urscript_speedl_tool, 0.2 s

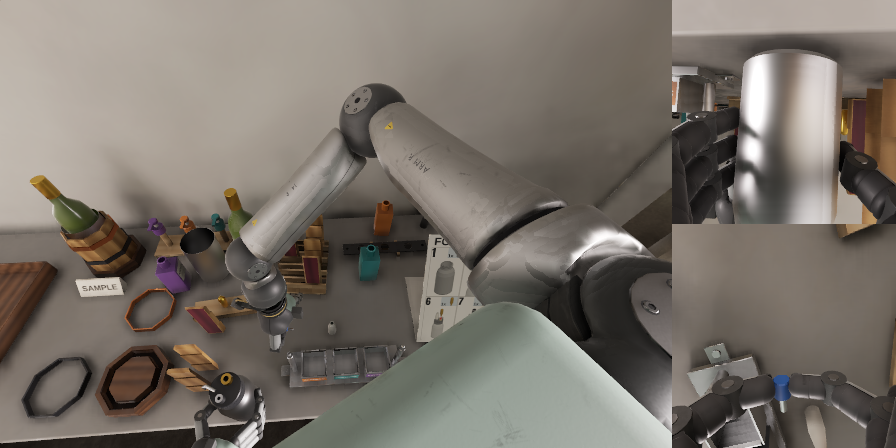R -124 702 257, 1 100 4, 11 -4 99, 7, tips 0 -15 129, 23 92 138, 0 10 130, -23 88 141. L -202 705 107, 12 40 91, -99 -1 13, 67, tips 0 45 145, 23 -38 146, 0 -39 146, -23 -37 146. Base. Head -30 50. Camera 780, 0 77 64, 100 0 0

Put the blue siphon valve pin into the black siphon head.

speedl(in_tool([0.000, 0.021, -0.233, 0.00, 0.00, 0.17]), a=5) # right
rq_move(255) # right
set_thumb([0.000, 0.000, 0.000]) # right
set_index([0.000, -0.005, 0.002]) # right
set_middle([0.000, 0.000, 0.000]) # right
set_ring([0.000, 0.000, 0.000]) # right
speedl(in_tool([0.000, 0.000, 0.000, 0.00, 0.00, 0.00]), a=5) # left
rq_move(150) # left
set_thumb([0.000, 0.000, 0.000]) # left
set_index([0.000, 0.000, 0.000]) # left
set_middle([0.000, 0.000, 0.000]) # left
set_ring([0.000, 0.000, 0.000]) # left
set_base([0.000, 0.000, 0.00])
set_head([0.00, 0.00])
